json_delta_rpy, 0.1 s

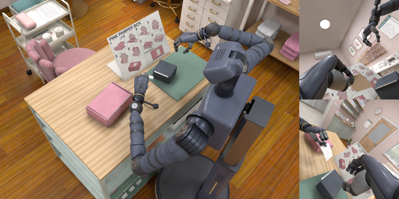R 398 -334 1112, 23 11 -97, 88 41 26, 31, tips 15 24 124, 21 70 126, 4 70 125, -12 71 122, -27 73 109. L 491 -123 1025, 32 -84 -44, -16 41 -90, 0, tips 15 -39 124, 17 -51 125, 6 -44 67, -10 -41 59, -21 -41 53. Base. Camera -40 767 2233, 29 -51 -81, -85 -53 3

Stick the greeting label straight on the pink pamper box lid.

{"right": {"position": {"x": 6.8, "y": 7.9, "z": -2.5}, "rotation": {"roll": -0.6, "pitch": 0.5, "yaw": 0.5}, "grip": 0.33}, "left": {"position": {"x": 5.6, "y": 11.5, "z": 2.4}, "rotation": {"roll": -0.2, "pitch": -0.1, "yaw": 4.0}}}
